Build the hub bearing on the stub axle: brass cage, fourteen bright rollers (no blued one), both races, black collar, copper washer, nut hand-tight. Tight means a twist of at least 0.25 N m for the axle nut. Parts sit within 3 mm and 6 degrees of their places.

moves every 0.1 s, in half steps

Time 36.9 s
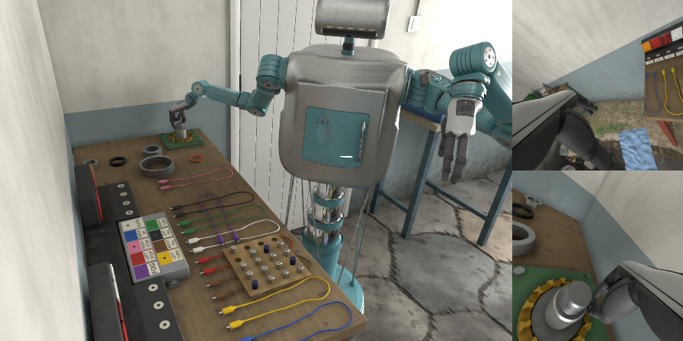C529 R415670656494600493404497527003t516535624i516560625m507545563e507629627 L605591428500600500530500595096t515512623i521394624m504394625e668587467

hold
hold
R500500500
hold
Rt501509498i501491497
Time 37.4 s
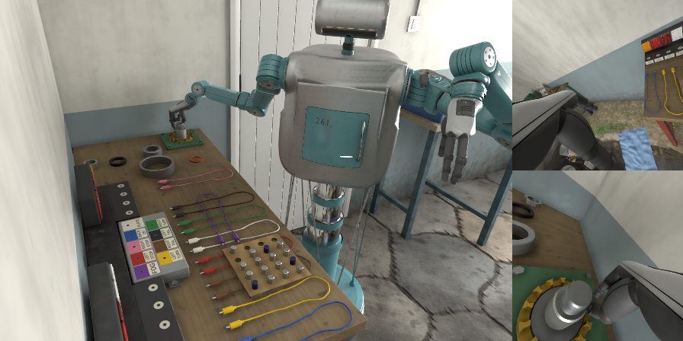C529 R414671656494600493404497527003t516535624i516560625m507545563e507629627 L605591428500600500530500595096t515512623i521394624m504394625e668587467

Rt500503499i500497499
Rt500499500i500501500
Rt500499500i500501500
Rt500498500i500502500
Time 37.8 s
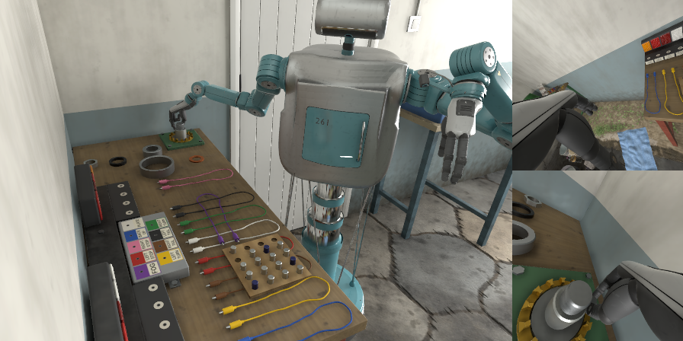C529 R414671656494600493404497527005t516533624i515562625m507545563e507629627 L605591428500600500530500595096t515512623i521394624m504394625e668587467

Ri500502500
hold
hold
R500498500t500497500i500502500m500500502
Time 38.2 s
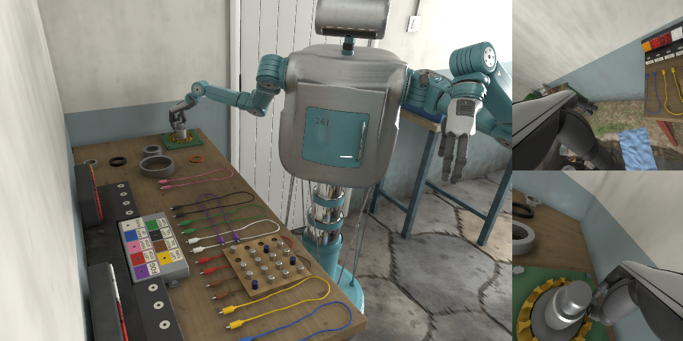C529 R414671656494600493404497527007t515531624i515563625m507545563e507629627 L605591428500600500530500595096t515512623i521394624m504394625e668587467

R500486500i500503500m500499507
R501470498t500497500m500499505
R498444491500498500500t500498500m500498505e499488510
R498422479500496500500m500498504e498482514
